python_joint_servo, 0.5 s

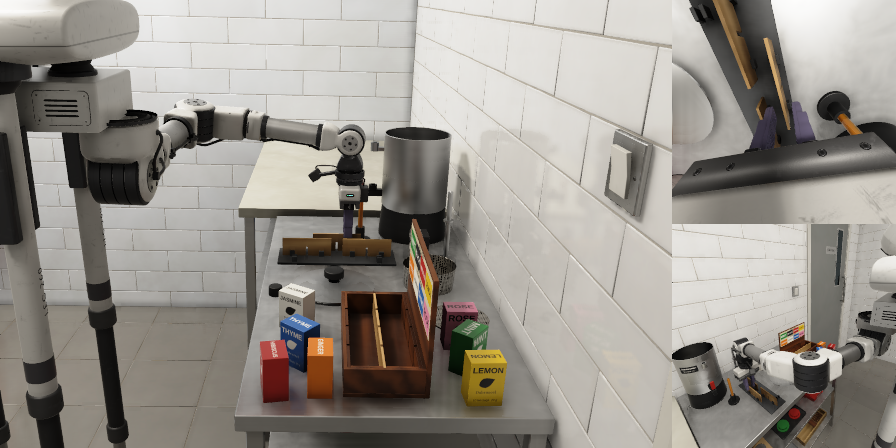R joints -85 96 96 93 85 84 -7, 662 350 59, -1 0 -100, 0 100 0, 24. Torso joints 588. Base. Camera 590 -1136 607, 3 94 -34, 100 -2 2
arm.servo_j([-1.491, 1.668, 1.679, 1.615, 1.482, 1.464, -0.114])
arm.gripper.move(0.024)
torso.move(0.588)
base.move(0.000, 0.000, 0.000)

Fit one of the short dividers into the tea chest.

arm.servo_j([-1.486, 1.638, 1.712, 1.612, 1.513, 1.433, -0.117])
arm.gripper.move(0.000)
